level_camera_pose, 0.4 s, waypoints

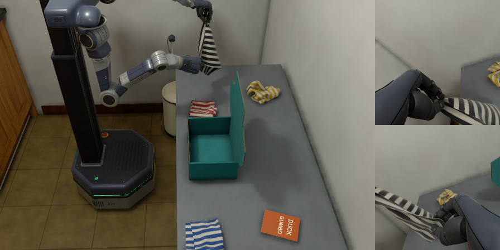R 39 1021 1512, 24 52 82, 96 0 -28, 0, tips 16 44 122, 21 56 125, 4 55 124, -13 52 122, -28 54 109. L 84 889 1649, 20 97 11, -85 23 -48, 0, tips 16 -41 123, 21 -55 126, 4 -54 125, -12 -48 122, -28 -51 110. Base. Camera 2044, 0 69 72, 100 0 0
R510755628524552582596500472000t500500500i500500500m500500500r500500500l500500500 L521722662520597511415523452000t500500500i500500500m500500500r500500500l500500500 B500500500

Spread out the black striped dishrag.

R514752628511563577599500486000t501507497i500493497m500499499 L523724667519598510414521453000t501489496i499509497m500503499
